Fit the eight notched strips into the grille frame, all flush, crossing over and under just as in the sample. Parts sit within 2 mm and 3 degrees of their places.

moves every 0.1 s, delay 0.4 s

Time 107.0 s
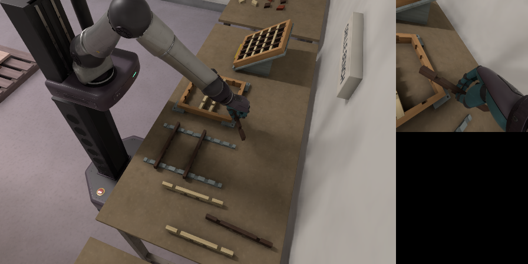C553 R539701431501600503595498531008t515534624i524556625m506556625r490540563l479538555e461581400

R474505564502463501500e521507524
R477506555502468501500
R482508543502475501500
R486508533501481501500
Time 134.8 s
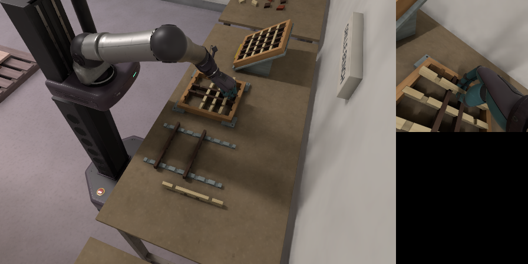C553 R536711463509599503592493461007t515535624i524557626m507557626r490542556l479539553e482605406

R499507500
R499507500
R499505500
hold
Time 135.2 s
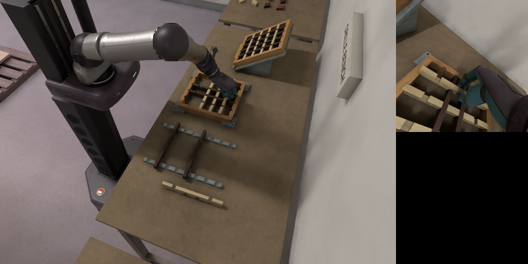C553 R536713463507600498592492461007t515535624i524557626m507557626r490542556l479539553e483606410

hold
hold
Rt501509497i499495498m500495498l500499501
Rt500499500i500499500m500499500l500500501
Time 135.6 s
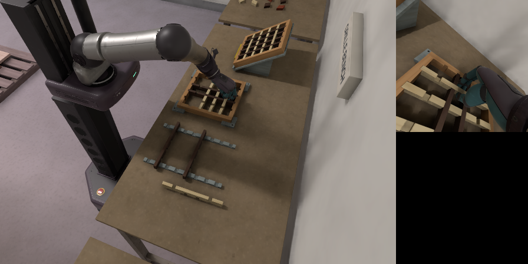C553 R536715463507600497592493461007t515535624i524557626m507557626r490542556l479539553e485607411

R498499499t500498500i500502500m500502500l500501500
R498498499t500496500i500505500m500504500l500501500
R498496500t500491500i501512500m500511500r500499502l501500501e499501497
R499492500t500489499i499513499m499512499l501499503
R499486499500501500500t500493500i499508500m499508500r500499506l501498503
R498481494500502500500r500499504l500500504
R492480478500508500500
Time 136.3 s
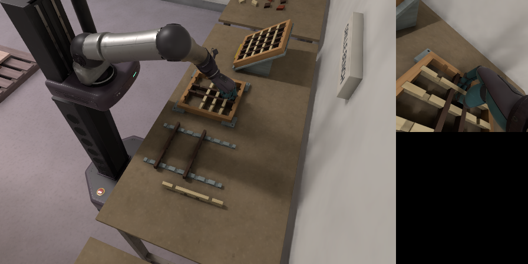C553 R536715463507600497592493461017t515530625i525562626m507562626r490542557l478540553e484607410

R486482459501515500500r500500502l500501503
R480486440501522500500r500500502e477483471
R477490430501526501500r500500502e474486467
R475493425501528502500r500500502e472488466
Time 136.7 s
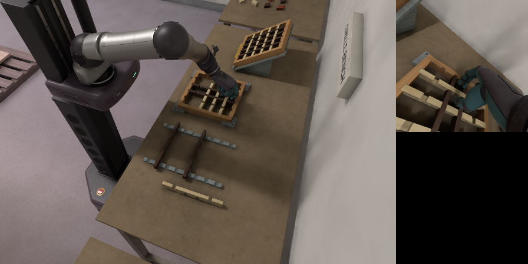C553 R535710461506600496591493458033t515523624i524571626m506570626r490540562l478539558e482603409

R474495424501529501500r500500502e470488468
R474496423501529501500e469488469
R474497423500529501500e468489470
R474497423501528501500e467491472
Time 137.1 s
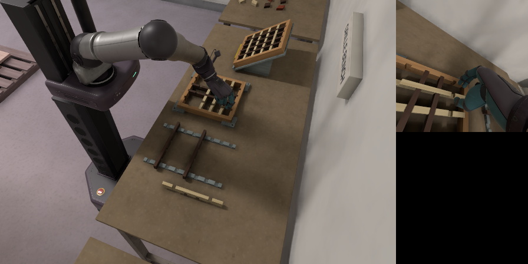C553 R528706440505600496575494434033t515523625i524570626m506570626r490540564l478539559e473598398

R474499424501528501500e467493474
R474499424501528501500e467495475
R475500424501529501500e469497477
R475500424501529500500e470499479
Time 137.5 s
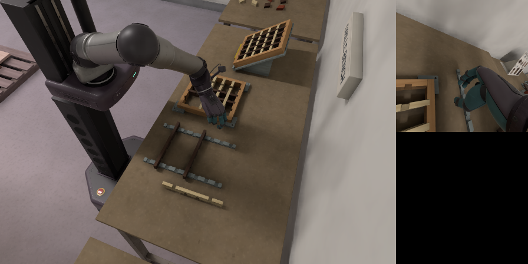C553 R519705413502600497549496413032t515523625i524570626m506570626r490540566l478539560e462594388

R474501424501529500500e471501480
R474502424501528500500e473504481
R475503425501528500500e476507482
R477505431501526500500e480509484
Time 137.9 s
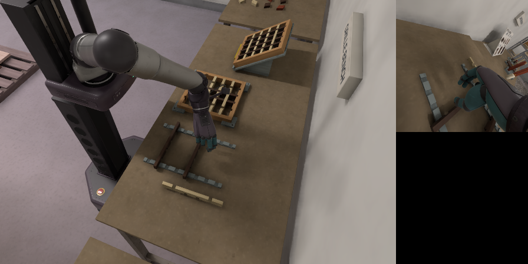C553 R510705387501600498516498401032t515523625i524570626m506570626r490540566l478539560e450592379

R479506440501523500500e484511486
R483507453500518500500e489512488
R487507465500513500500
R492506480500508500500
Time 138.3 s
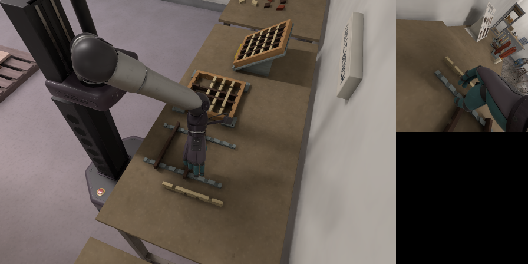C553 R501706361500600499483499401032t515523625i524570626m506570626r490540566l478539560e441594373

hold
R498500498
hold
hold
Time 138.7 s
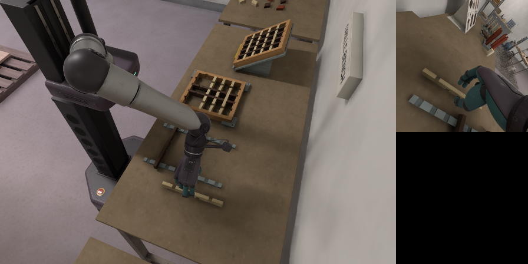C553 R496709347500600500466500406032t515523625i524570626m506570626r490540566l478539560e438598369

hold
R500500501
R500500502
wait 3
R500508501t500506500i500494500m500494500
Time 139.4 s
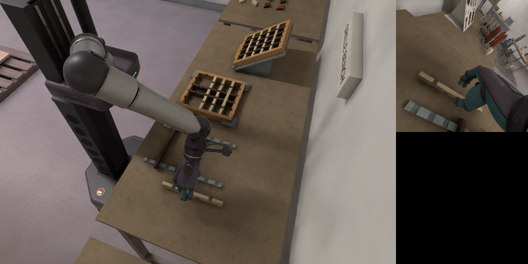C553 R496709347500600500465500407032t515523625i524570626m506570626r490540566l478539560e438598369

R500516501499499500500
R500521501i500494500m500494500
R499518500t500505500i500494500m500494500
R499512501t500504500i500494500m500494500
R499506500t500504500i500493500m500494500
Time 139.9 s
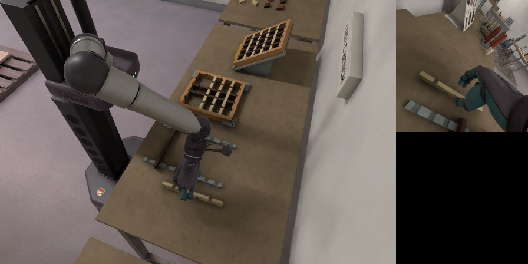C553 R496711347500600500465500406027t515526625i524568626m506568626r490540566l478539560e439600369

Rt500505500i500493500m500494500
Rt500505500i500493500m500494500
Rt500500499i500497499m500496499
Rt501508498i499495498m500496498
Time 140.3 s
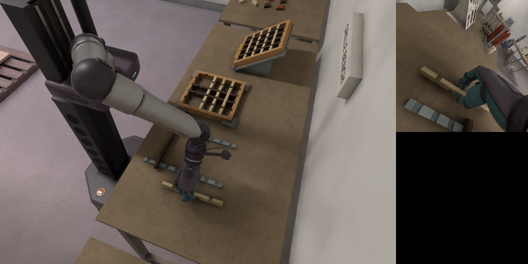C553 R496717347500600499465499406014t515532625i524560626m506560626r490540566l478539560e441603368

Rt502515495i498493497m499494496r500500497l501500497
Rt502521493i498492497m499493496
Rr500500497
Ri498490496m500492496r500500497l501501497
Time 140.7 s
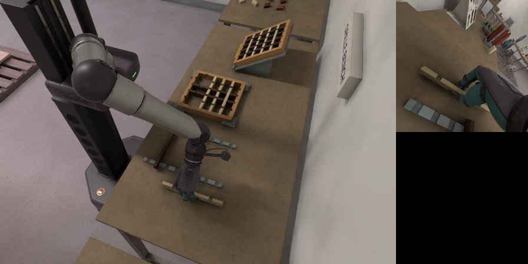C553 R496717347500600499465499406009t515531625i524555626m506556626r490540566l478539560e441603368

Rm500491496
Rr500500498l501499498
hold
hold
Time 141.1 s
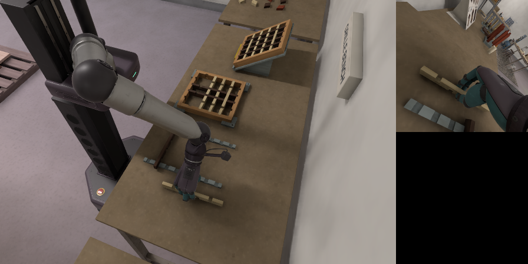C553 R496717347500600499465499406007t515534624i524555626m506556626r490540562l479539557e441603368

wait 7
R500486501
R500473504500499500500
R500463518500494500500
R500465537500488500500
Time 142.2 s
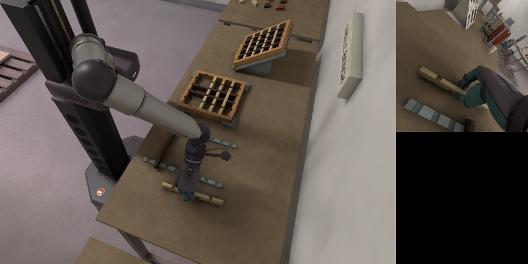C553 R496717347500600499465499406007t515534624i524555626m507556626r490540560l479538554e441603368

R502473559500480499500e496471516
R503482574500475499500e502476516
R504489583500472499500e509482517
R504493586499471499500e516487517
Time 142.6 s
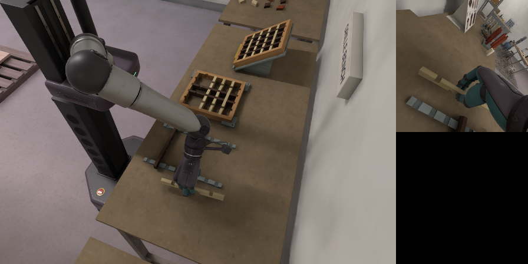C553 R496707352500600499471499404007t515534624i524555626m507556626r490540560l479538554e438595371

R503495586500471498500e520491518
R503496586500471498500e524495518
R503497585500471498500e529498520
R503498585500470499500e533503521
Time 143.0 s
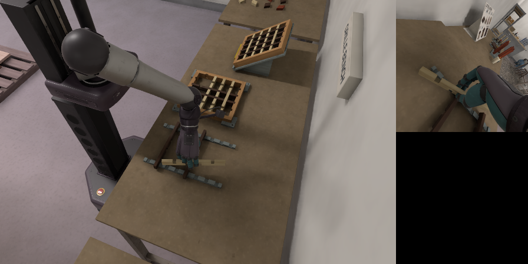C553 R498702378502600499502499400007t515534624i524555626m507556626r490540560l479538554e441587377

R503499586501470499500e537506524
R503500585501470499500e539509526
R503501586501471498500e541511530
R503501585501471498500e541513534
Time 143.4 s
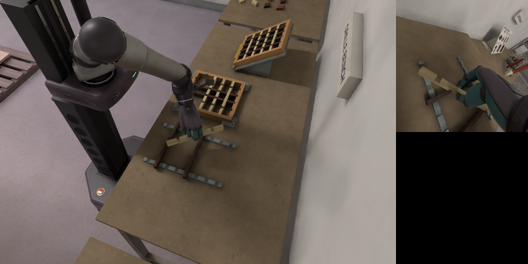C553 R500701408504600499536498407007t515534624i524555626m507556626r490540560l479538554e450586384

R504502585501471498500e541515537
R503503584501471499500e539515539
R503504578501473499500e535516539
R502505570501475499500e529515536
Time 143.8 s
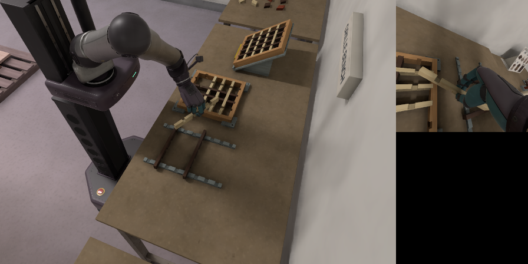C553 R502701437506600501566497425007t515534624i524555626m507556626r490540560l479538554e464590394

R502507555501480499500
R501508541501485499500
R500506524
R499503511501496500500
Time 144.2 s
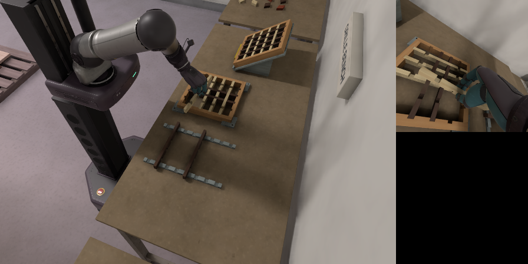C553 R504703465506600504587497451007t514534624i524555626m507556626r490540560l479538554e477595408

hold
hold
hold
hold
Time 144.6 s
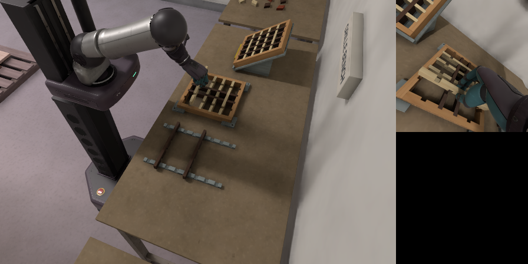C553 R504705476506600505593497463007t514534624i524555626m507556626r490540560l479538554e482598414

hold
R499499498
hold
hold
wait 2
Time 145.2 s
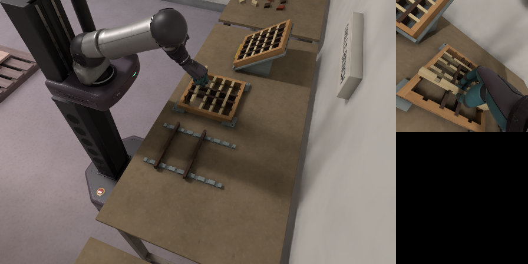C553 R505705476505600505593497463007t514534624i524555626m507556626r490540560l479538554e482598414

R498500500500503500500
R497501501500505501500
R498503501
R498504500
R499506499
R499508499
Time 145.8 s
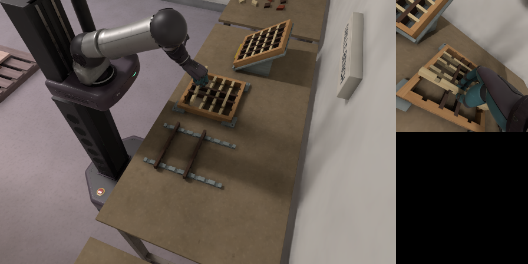C553 R504705476505600505592497462007t514534624i524555626m507556626r490540560l479538554e482599414

R499512500
R498513499
R498510498
R498505496
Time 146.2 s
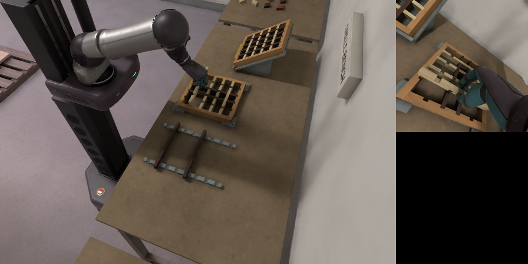C553 R504707476505600505591498459007t514534624i524555626m507556626r490540560l479538554e483600415

R498502497498500500500
R498502498496500501500e503504504
R499504499494500502500
R499506500494500502500
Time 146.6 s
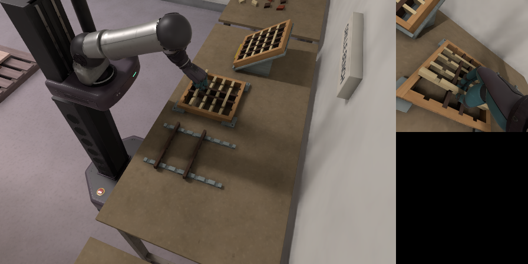C553 R504711476505600505591498459007t514534624i524555626m507556626r490540560l479538554e485603416

R499507500
R499507501
R499507501
R499506500
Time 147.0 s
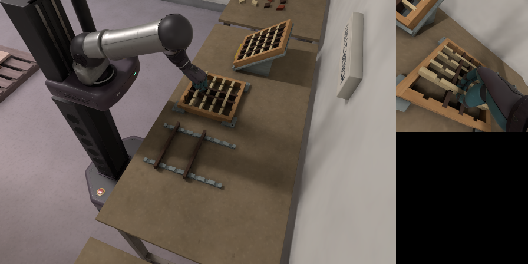C553 R504713476503600501591497459007t515534624i524555626m507556626r490540560l479538554e486605418

hold
R499501500500500500500
hold
hold
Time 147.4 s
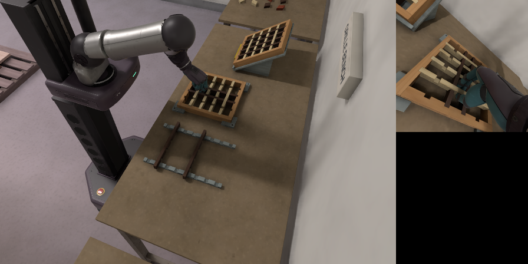C553 R504715476502600498591497459007t515534624i524555626m507556626r490540560l479538554e488607420

R499500500t502514495i498493497m499493497
R499499500t501505499i499498499m500498499
Rt500499500i500501500m500501500
R499498500t500497500i500503500m500503500
R499496500t500495500i500505500m500505500
R499492499t501487499i500516499m500515499r500500502l500500502
R499485498t501491500i500513500m500512500r500501504
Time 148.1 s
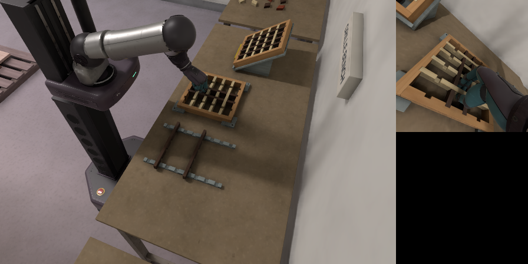C553 R504716476502600498591497459009t514532625i524556626m507557626r490540560l479538554e488607421

R498480493t501496500l500501504
R498479474i500502500r500501503
R497480453500499500500r500500502l500500503e471473456
R497485432500499501500t500501500e459471441
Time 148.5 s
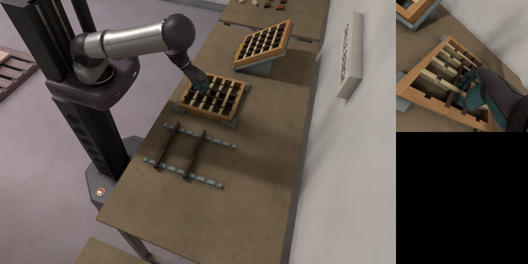C553 R504713476502600498591497459032t515522624i524569625m507569625r490540562l479538556e487605420

R496489422501499501500m500500499r500499501l500500501e449471437
R496493417501499501500r500500501e441472441
R495495416e436473446
R495497416500499500500e435477454
